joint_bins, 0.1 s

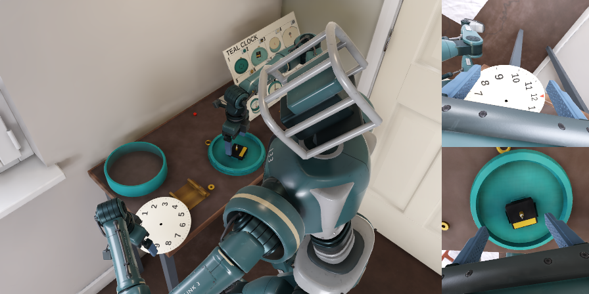R joints 95 46 -105 122 -93 79 68, 372 -164 74, 0 -1 -100, 12 -99 1, 94. L joints 30 64 -30 111 80 -96 -50, 390 319 49, -3 -18 -98, 99 10 -5, 110. Torso joints 333. Base. Camera -155 643 1093, 40 -55 -74, -81 -58 -1

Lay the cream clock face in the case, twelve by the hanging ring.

129 117 128 124 130 129 149 255 128 128 128 128 128 128 128 255 128 128 128 128
